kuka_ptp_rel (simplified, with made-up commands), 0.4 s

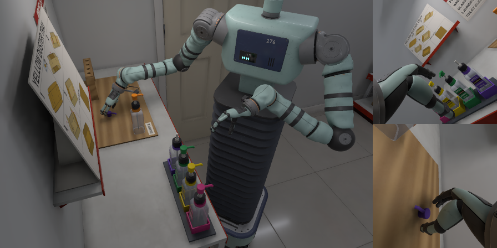R joints -18 30 35 92 56 -59 -29, 264 -636 44, 1 -42 -91, 100 1 0, 54, tips 12 6 105, 18 73 105, 4 73 105. L joints 31 30 -67 137 8 -86 82, 334 -24 227, 48 -27 -84, -69 47 -55, 81, tips 13 10 103, 18 -86 105, 3 -89 105. Torso joints 401. Base. Camera 1042 192 879, -68 -34 -65, -46 89 1

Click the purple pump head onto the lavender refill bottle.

R: PTP_REL {A1 -0.89, A2 11.07, A3 -0.78, A4 -7.83, A5 28.58, A6 -9.23, A7 -11.46}
R: GRIP(55.3)
L: PTP_REL {A1 -0.02, A2 0.17, A3 0.05, A4 0.10, A5 0.02, A6 0.10, A7 0.02}
